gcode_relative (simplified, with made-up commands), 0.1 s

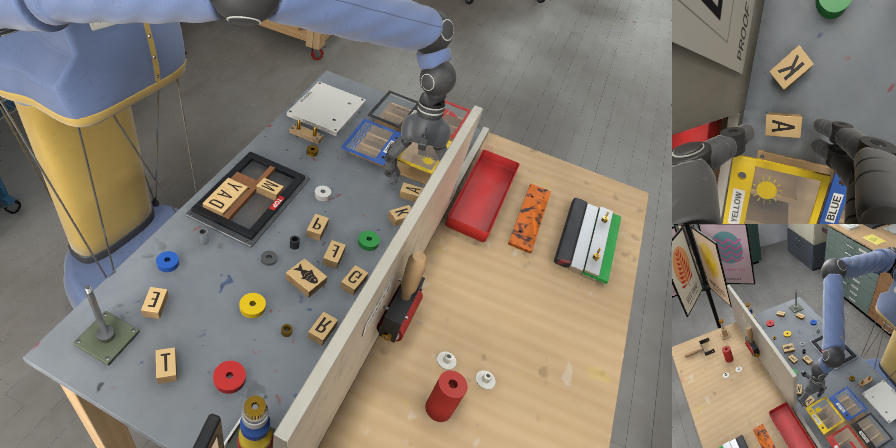R 858 231 59, 8 -8 -99, -96 -29 -5, 76, tips 0 -50 177, 15 48 179, -15 48 179. Base. Camera 1172 -743 938, -32 60 -73, 82 56 11

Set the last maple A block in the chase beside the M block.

G91 G1 X0.8 Y-0.5 Z-6.2 A0.0 B0.1 C-0.5 S67.0
M100 (thumb) 0.0 1.0 0.0
M100 (index) 0.0 -1.0 0.0
M100 (middle) 0.0 -1.0 0.0
